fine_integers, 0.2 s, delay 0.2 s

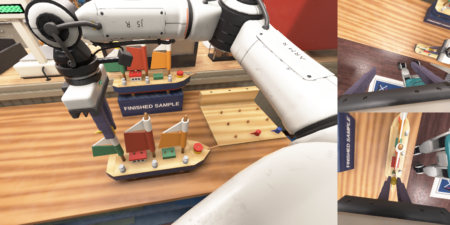R 434 -35 240, 0 0 -100, -92 40 0, 20. L 433 270 516, 0 0 -100, 0 -100 0, 128. Base. Head -32 44. Camera 139 -44 546, 61 -38 -69, -53 -85 0
43424,-3510,23997,17172,-26274,23,2012,43328,27003,51640,31404,25,-3,12800,0,0,0,-5628,7679

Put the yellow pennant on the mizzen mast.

43416,-3512,23943,17205,-26329,-23,3370,43351,26981,51641,31402,26,-6,12800,0,0,-1,-5601,7664
